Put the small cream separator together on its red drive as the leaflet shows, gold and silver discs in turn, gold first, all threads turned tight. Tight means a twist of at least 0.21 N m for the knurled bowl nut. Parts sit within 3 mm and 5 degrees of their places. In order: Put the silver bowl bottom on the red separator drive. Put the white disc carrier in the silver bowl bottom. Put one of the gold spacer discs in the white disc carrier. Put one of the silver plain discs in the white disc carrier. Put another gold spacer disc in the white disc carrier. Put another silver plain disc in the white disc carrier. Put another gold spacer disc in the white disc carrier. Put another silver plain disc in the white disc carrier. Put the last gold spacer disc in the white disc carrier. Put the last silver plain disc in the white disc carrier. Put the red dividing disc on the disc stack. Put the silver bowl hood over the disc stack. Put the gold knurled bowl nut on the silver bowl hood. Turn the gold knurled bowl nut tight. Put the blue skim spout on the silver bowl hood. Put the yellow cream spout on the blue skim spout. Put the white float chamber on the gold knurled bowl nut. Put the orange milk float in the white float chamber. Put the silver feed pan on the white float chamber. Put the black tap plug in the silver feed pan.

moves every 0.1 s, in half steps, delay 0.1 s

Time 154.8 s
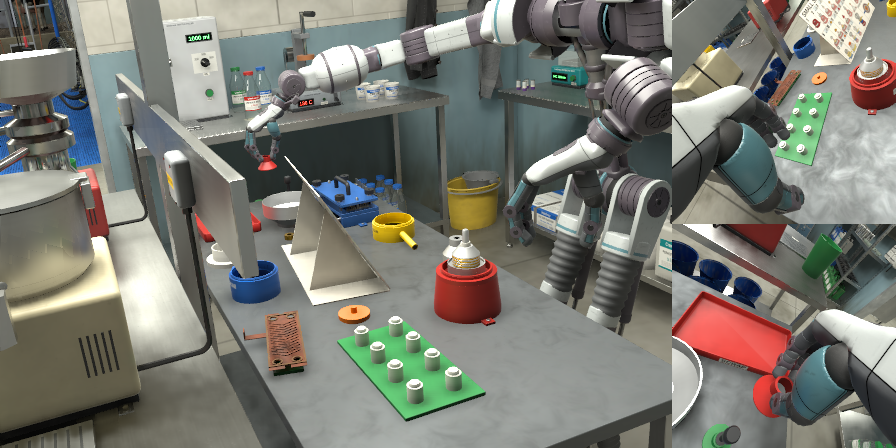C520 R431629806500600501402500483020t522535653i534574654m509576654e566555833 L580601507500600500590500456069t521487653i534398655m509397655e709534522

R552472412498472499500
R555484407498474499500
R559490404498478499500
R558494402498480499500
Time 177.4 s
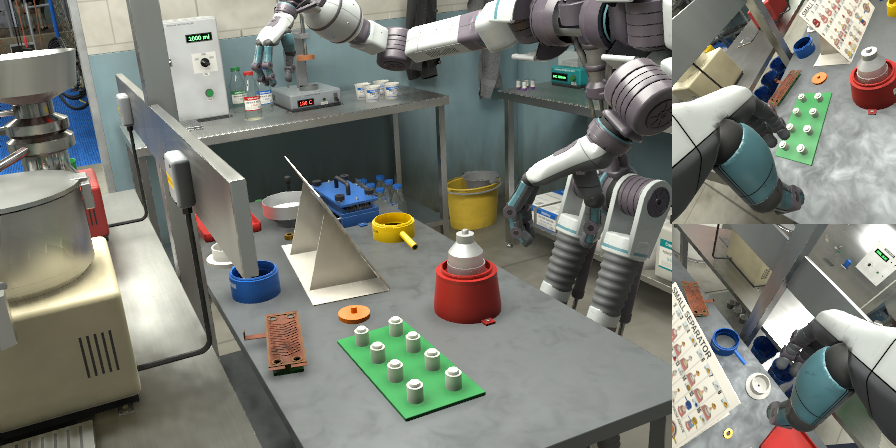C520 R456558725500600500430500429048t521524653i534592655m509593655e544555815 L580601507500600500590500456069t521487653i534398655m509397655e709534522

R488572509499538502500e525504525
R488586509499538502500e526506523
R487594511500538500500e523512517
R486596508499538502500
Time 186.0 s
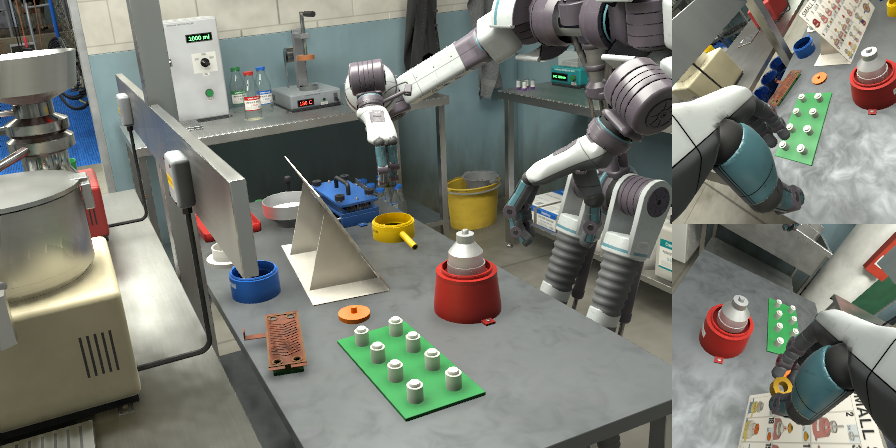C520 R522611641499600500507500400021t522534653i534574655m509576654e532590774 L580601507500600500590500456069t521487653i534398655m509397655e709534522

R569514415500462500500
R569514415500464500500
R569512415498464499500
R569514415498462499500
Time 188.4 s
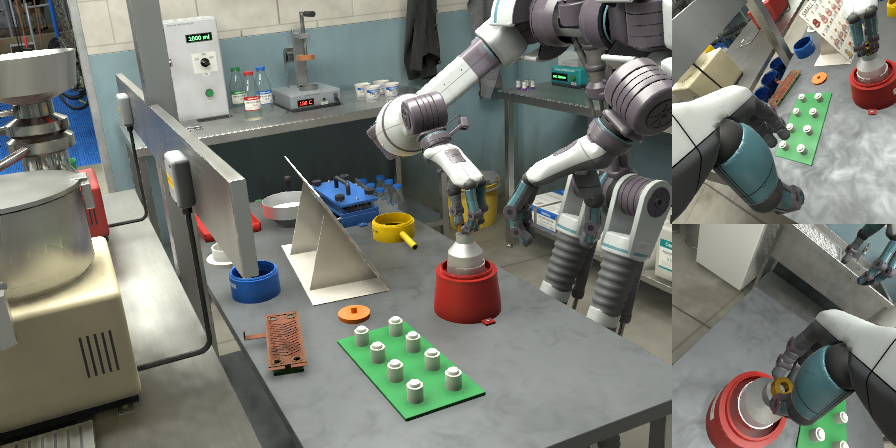C520 R559626596501600500531500405021t521534653i534573655m509577654e533604727 L580601507500600500590500456069t521487653i534398655m509397655e709534522

R502502496499602502500
R502502496499606502500
R501500498499608502500
R501500498501608503500
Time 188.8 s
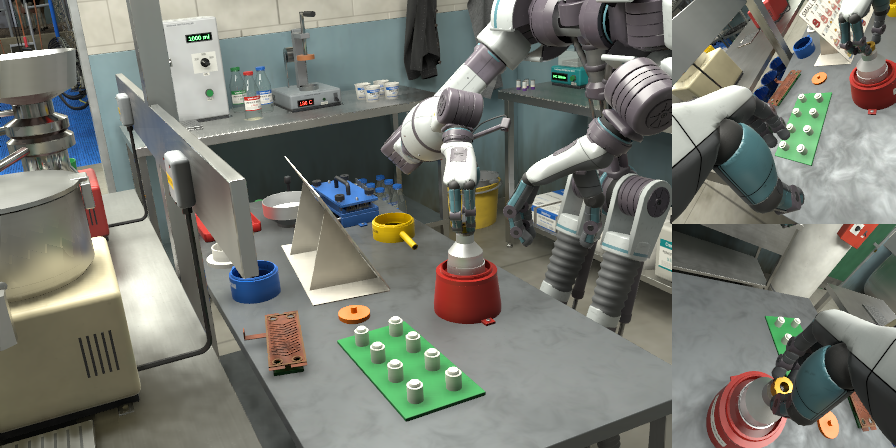C520 R559626596501600500460500408021t521534653i534573655m509577654e543616723 L580601507500600500590500456069t521487653i534398655m509397655e709534522

R499502497501606503500e561534404
R501500498503582504500
R503500499504544502500
R501500498502518501500
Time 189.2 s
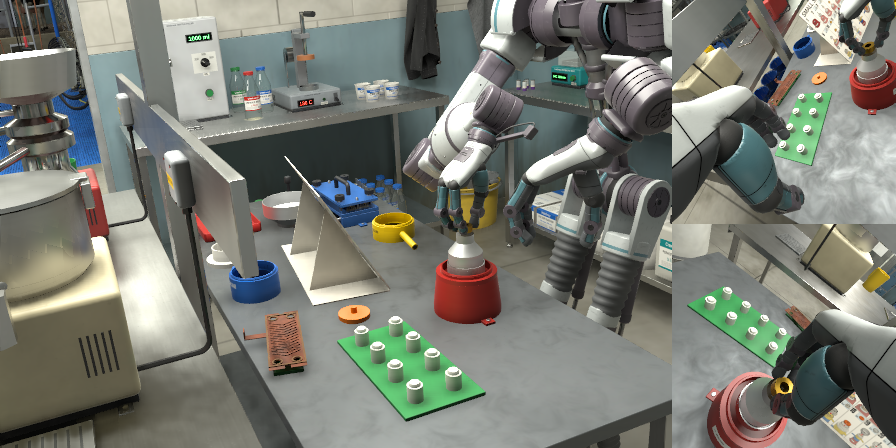C520 R558626596501600499410500456021t521534653i534573655m509577654e555624707 L580601507500600500590500456069t521487653i534398655m509397655e709534522

R500500500501510503500
R506496494499506502500e478478490
R514492483497502501500e424428488
R511494483497504501500e385382490
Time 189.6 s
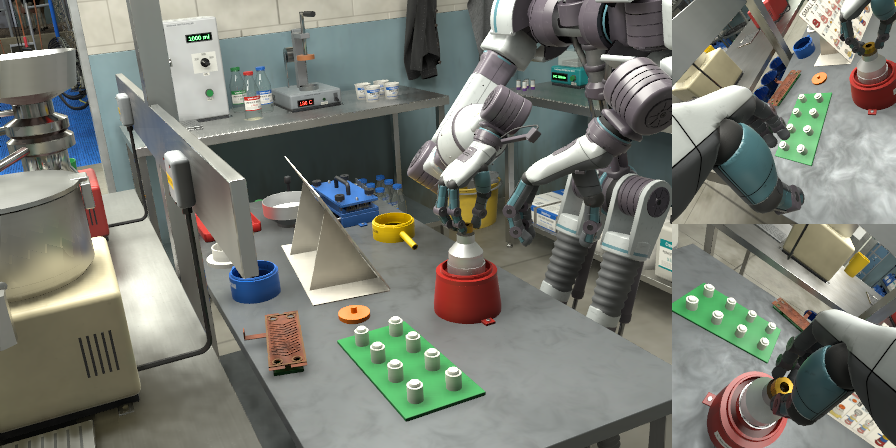C520 R559626595500600499406500465021t521534653i534573655m509577654e555623703 L580601507500600500590500456069t521487653i534398655m509397655e709534522

R500500500501508498500e379358491
R487504516504512497500e399364497
R486504517504514497500e443414496
R495502509502512496500e481466494
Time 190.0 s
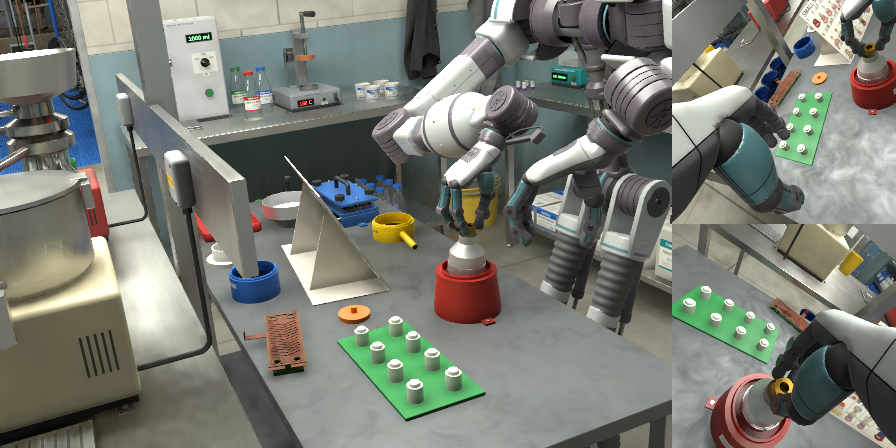C520 R559626594498600499405498470021t521534653i534573655m509577654e533597702 L580601507500600500590500456069t521487653i534398655m509397655e709534522

R502502501502508496500e498494492
R501502498501508498500e499496490
R501502498500508500500e499492490
R502502501500508500500e497488489
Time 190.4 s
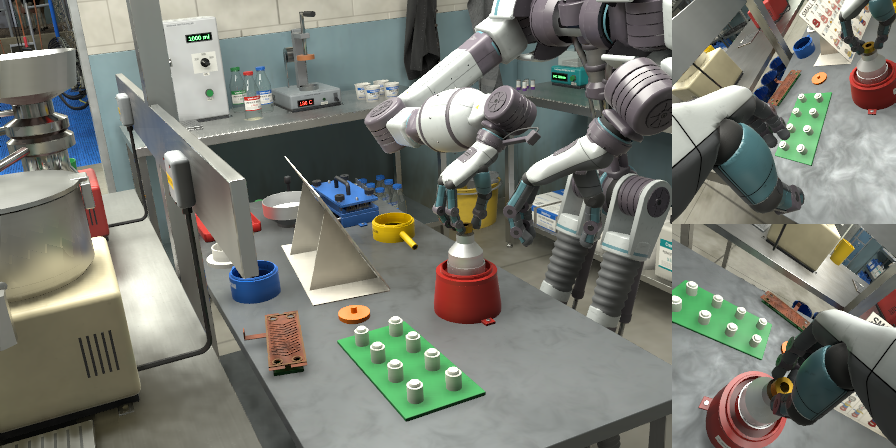C520 R558626595500600500403500477021t520534653i534573655m509577654e530592700 L580601507500600500590500456069t521487653i534398655m509397655e709534522

R500502500500508500500e497486489
R500502500501508498500e495486488
R501502498501508498500e493480487
R501502498500508500500e492474486
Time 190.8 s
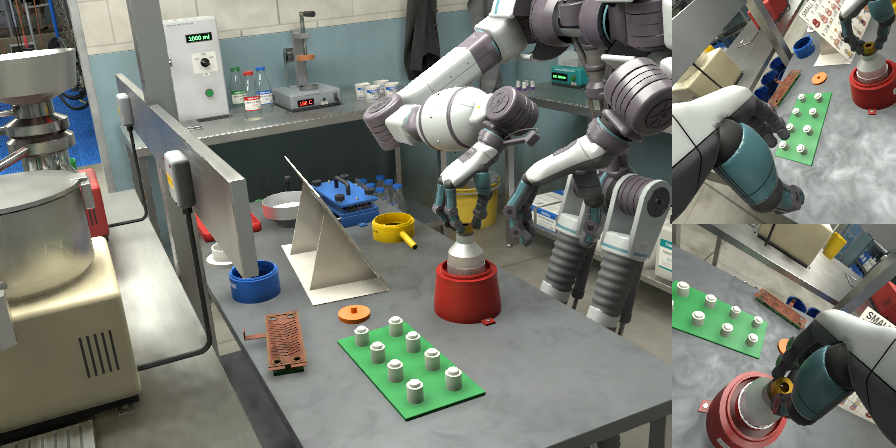C520 R558626595500600500401500483021t520534653i534573655m509577654e529589698 L580601507500600500590500456069t521487653i534398655m509397655e709534522

R500502500502508501500e491470488
R500502500502508501500t504513497i499493498e491470488
R500502500500508500500e491472488
R501502498500508500500e491474488
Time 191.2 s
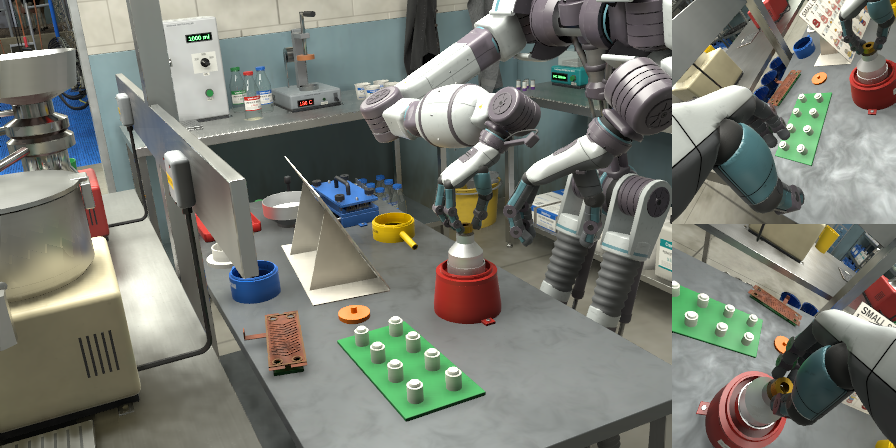C520 R558626595500600501401500489021t520534653i534573655m509577654e527583696 L580601507500600500590500456069t521487653i534398655m509397655e709534522

R501502498501508498500e493476487
R501502498501508498500e493476487
R500502500500518500500e490454476
R500504500500538500500e487410448
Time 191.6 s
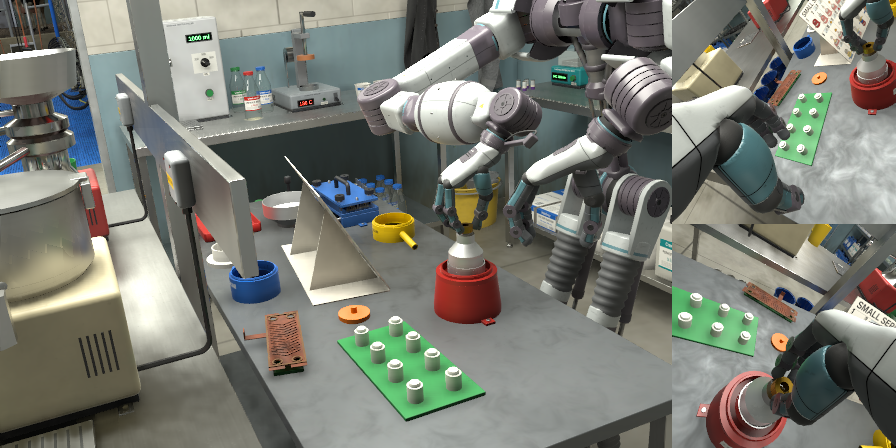C520 R558626595500600500400500495020t521534653i535573655m509577654e525577693 L580601507500600500590500456069t521487653i534398655m509397655e709534522

R498502499501556498500e493386430
R499502497503560499500e505402432
R501502498503538499500e507446458
hold
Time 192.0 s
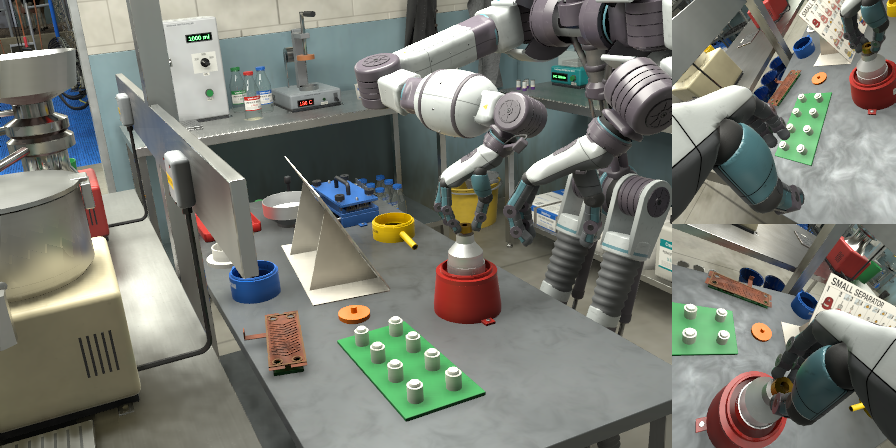C520 R558626596500600500404500529020t521534653i535573655m509577654e524558682 L580601507500600500590500456069t521487653i534398655m509397655e709534522

hold
R499502502500500500500
hold
hold
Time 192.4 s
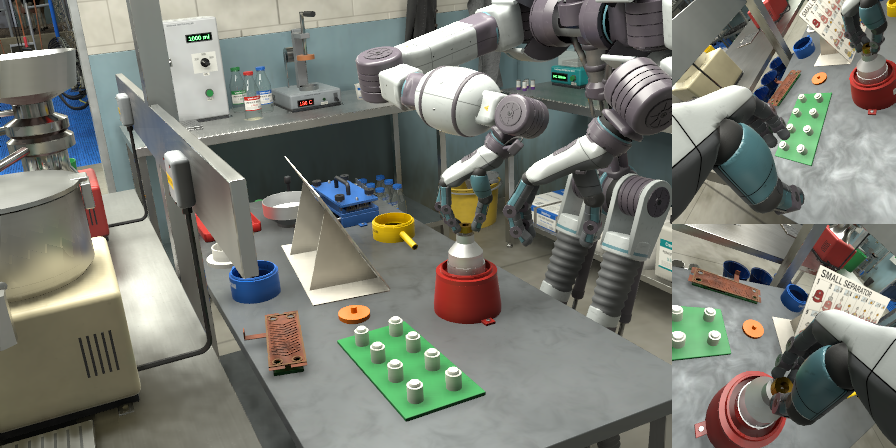C520 R558626596500600501406500534020t522534653i535573655m509577654e524556680 L580601507500600500590500456069t521487653i534398655m509397655e709534522

R503504499t502509498i499495498m500496499e499490497
R503504499501498498500t501503500i500499500m500499500e498480495
R503504499501496498500t500499500i500501500m500501500e498476495
R503504499500490500500e496472498
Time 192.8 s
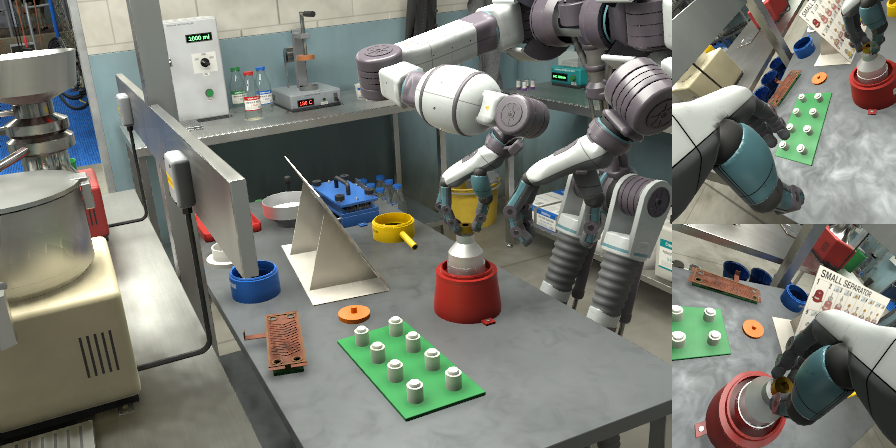C520 R558626596500600501406500534021t522534653i535573655m509577654e524553679 L580601507500600500590500456069t521487653i534398655m509397655e709534522

R503504499500454500500t500499500i500501500m500501500e484454521
R502502501498414499500t500499500
R501498503498394499500t500496500i500503500m500503500
R501498503498388499500t500494500i500509499m500507500
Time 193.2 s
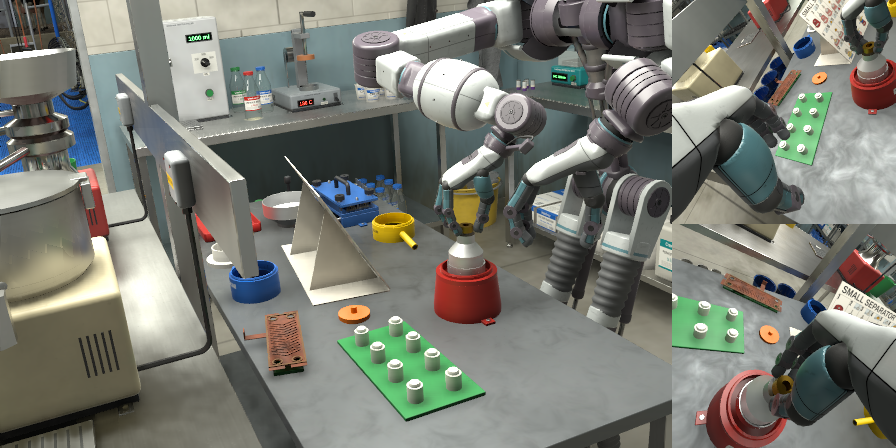C520 R558627595500600501400500503024t522533654i535575655m509579654e521545684 L580601506500600500590500456069t521487653i534398655m509397655e709534522

R499498502498388499500t500496500i499512499m500508500
R499498502498388499500t500500499i499508500m500505500e466452604
R500498500497390496500t500502500i499503500m500501500e474446598
R500498500497392496500t500503500i499499500m500499500
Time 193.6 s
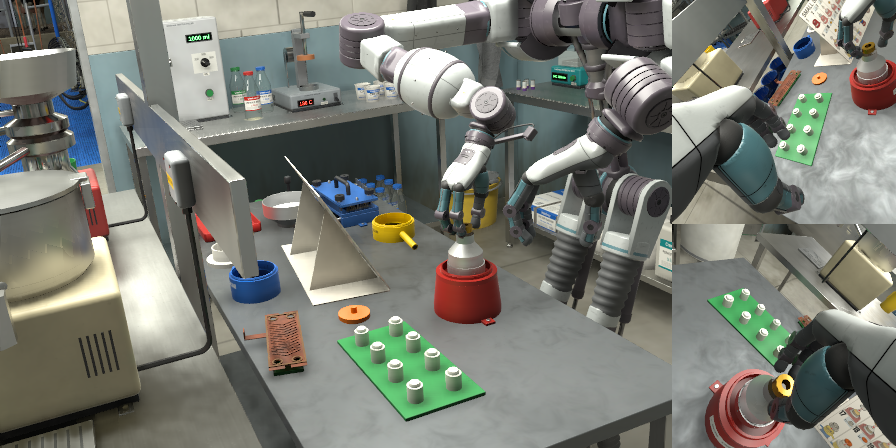C520 R559627596499600501428500430038t522528653i534586655m509587655e514534702 L580601507500600500590500456069t521487653i534398655m509397655e709534522

R500496500497400496500e494432553
R502498501497408496500i500499500m500499500
R499496497497422496500e517394482
R497498496497448496500
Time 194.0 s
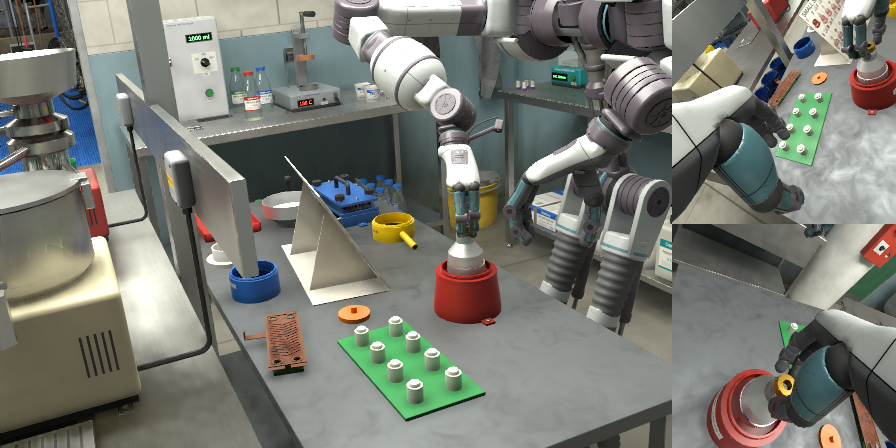C520 R559627596499600501493500400035t522531653i533585655m509586654e512519712 L580601507500600500590500456069t521487653i534398655m509397655e709534522

R497498496499470497500
R500500500501478498500
R501498503500478500500
R500500500498480499500
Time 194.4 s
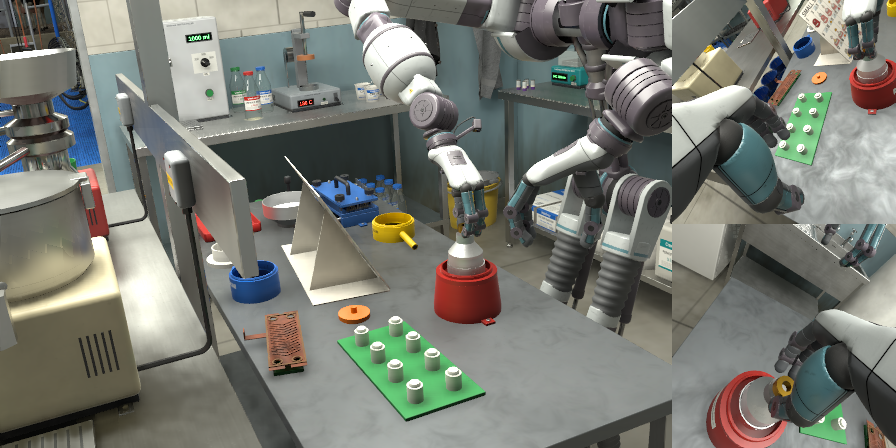C520 R559627596500600500522500402034t522531653i534585655m509585654e517503705 L580601507500600500590500456069t521487653i534398655m509397655e709534522

R503502495498480499500
R497500496500480500500e595386383
R495496497502480501500e577420412
R503500504503480499500e540464456
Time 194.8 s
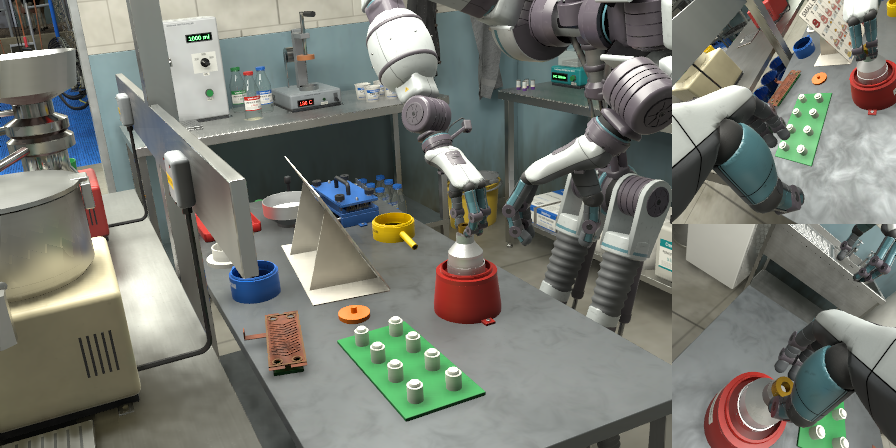C520 R558626595500600497536498407034t522531653i534585655m509585654e529484688 L580601507500600500590500456069t521487653i534398655m509397655e709534522

R502504505502478501500e519490474
R496500503500470500500e511500479
R497500501500460500500e507504483
R498500499500454500500e503514481
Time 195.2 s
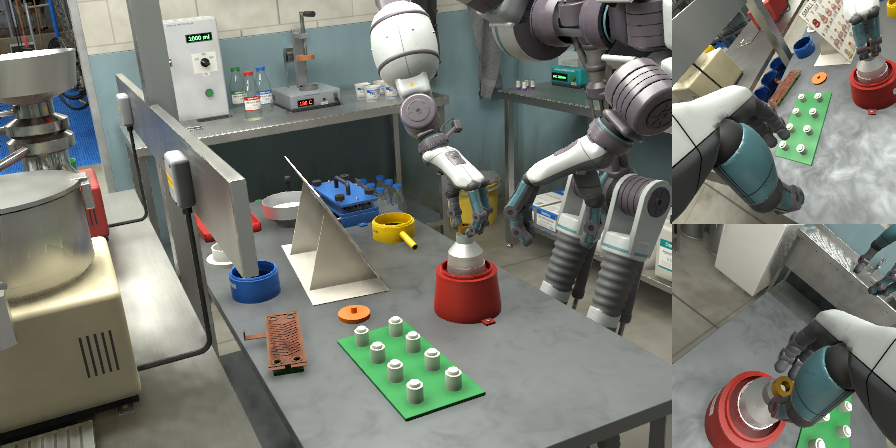C520 R559626596500600498553498415034t522531653i534585655m509585654e535480681 L580601507500600500590500456069t521487653i534398655m509397655e709534522

R501502498500452500500e504514480
R501502498501446498500e497528480
R503502499501424498500e486548483
R500500500500404500500e474574486
